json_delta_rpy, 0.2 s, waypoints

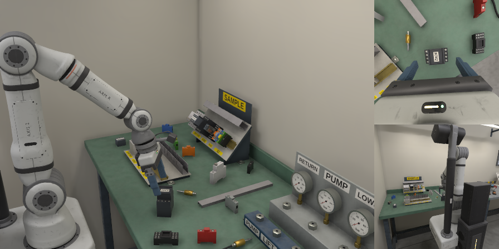R 398 -56 986, 23 -14 -96, -53 -85 0, 98. Base. Camera 24 -1026 1595, 41 84 -37, 90 -44 -1

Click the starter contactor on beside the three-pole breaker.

{"arm": {"position": {"x": 5.9, "y": -4.1, "z": -20.2}, "rotation": {"roll": 0.0, "pitch": 0.0, "yaw": 1.0}}, "base": {"forward": -0.1, "left": 0.0, "turn_left": 0.0}}
